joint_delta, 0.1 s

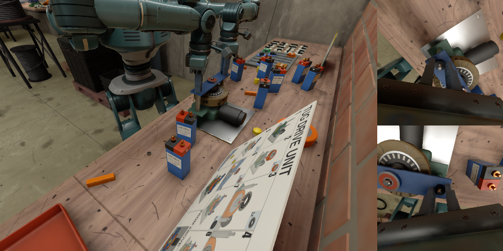R joints 102 5 -98 100 -80 81 -129, 359 62 1025, 0 0 -100, 67 -75 0, 19. L joints 88 71 -84 139 -87 93 130, 303 247 1025, 1 0 -100, 89 -46 1, 21. Torso joints 441. Base. Camera 789 -303 1315, -62 46 -64, 59 80 1

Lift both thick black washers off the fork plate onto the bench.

R502500502500502502500481 L502500502500504502500479
